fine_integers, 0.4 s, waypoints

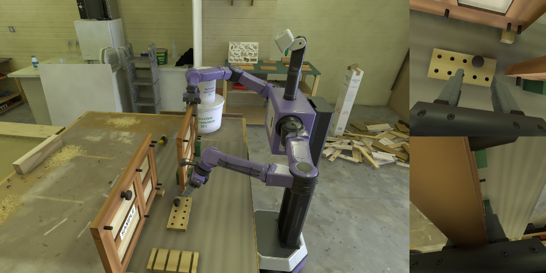R 554 11 284, 0 38 -93, -100 1 0, 28. L 517 430 133, 50 0 -87, 0 -100 0, 50. Base. Camera 363 1205 866, 9 -86 -51, -100 -10 0
55411,1056,28358,-20048,20146,3893,2838,51712,43024,13335,30348,3,8059,4980,0,0,0

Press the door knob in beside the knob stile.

55626,1313,27142,-20046,20032,4107,1823,52463,43106,12375,30406,-19,8005,4980,11,0,-12
